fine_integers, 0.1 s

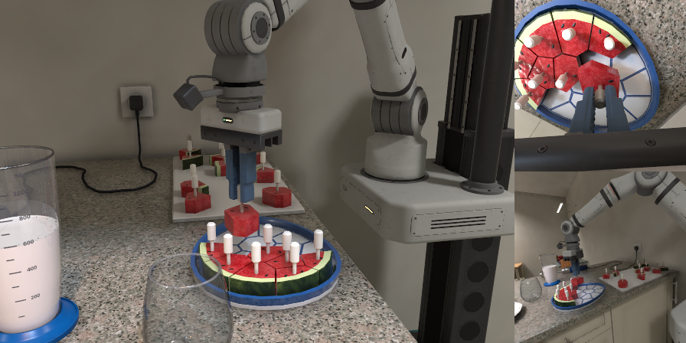R 500 408 113, 0 0 -100, 65 -76 0, 11. Camera 581 1024 323, -16 -95 -28, -99 17 -1
49998,40751,11301,29471,10807,-5,1095

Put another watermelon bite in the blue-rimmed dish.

50155,41289,10002,29514,10864,74,884
